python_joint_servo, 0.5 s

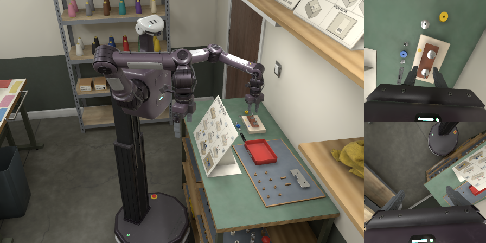R joints -1 146 17 104 -84 57 117, 397 -347 497, 0 0 -100, 0 100 0, 110. L joints 86 60 -104 61 -74 7 44, 515 504 116, 0 0 -100, 74 67 0, 40. Torso joints 843. Base. Camera 830 -1355 1238, -33 77 -55, 92 39 -1
right.servo_j([-0.016, 2.555, 0.294, 1.811, -1.465, 1.003, 2.037])
right.gripper.move(0.110)
left.servo_j([1.506, 1.047, -1.818, 1.062, -1.288, 0.117, 0.775])
left.gripper.move(0.040)
torso.move(0.843)
base.move(0.000, 0.000, 0.000)

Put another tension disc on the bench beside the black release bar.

right.servo_j([-0.011, 2.551, 0.294, 1.815, -1.465, 1.002, 2.038])
left.servo_j([1.476, 0.919, -1.804, 0.953, -1.280, 0.132, 0.849])
